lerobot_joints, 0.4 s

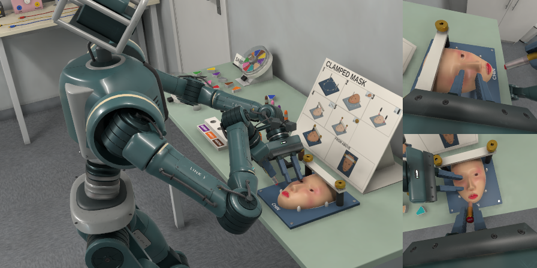R joints 49 29 -66 122 -144 98 62, 422 -65 132, 42 8 -90, 21 -98 1, 15. L joints 50 25 -68 80 -93 50 -48, 506 -22 62, 9 -72 -68, -99 -11 -2, 26. Torso joints 435. Base. Camera 64 -1430 1024, 11 87 -47, 98 -18 -11
{"right_j1.pos": 49.4, "right_j2.pos": 29.0, "right_j3.pos": -65.9, "right_j4.pos": 121.5, "right_j5.pos": -143.7, "right_j6.pos": 98.0, "right_j7.pos": 62.0, "right_grip.pos": 14, "left_j1.pos": 50.5, "left_j2.pos": 24.8, "left_j3.pos": -67.6, "left_j4.pos": 79.7, "left_j5.pos": -93.1, "left_j6.pos": 49.9, "left_j7.pos": -48.4, "left_grip.pos": 24, "t1.pos": 435.4, "forward.pos": 0.0, "left.pos": 0.0, "turn_left.pos": 0.0}

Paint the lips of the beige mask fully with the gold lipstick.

{"right_j1.pos": 49.6, "right_j2.pos": 29.4, "right_j3.pos": -65.5, "right_j4.pos": 122.5, "right_j5.pos": -143.0, "right_j6.pos": 98.8, "right_j7.pos": 62.3, "right_grip.pos": 0, "left_j1.pos": 50.4, "left_j2.pos": 24.6, "left_j3.pos": -67.8, "left_j4.pos": 79.1, "left_j5.pos": -93.2, "left_j6.pos": 50.1, "left_j7.pos": -48.4, "left_grip.pos": 24, "t1.pos": 435.1, "forward.pos": -0.1, "left.pos": 0.0, "turn_left.pos": 0.0}
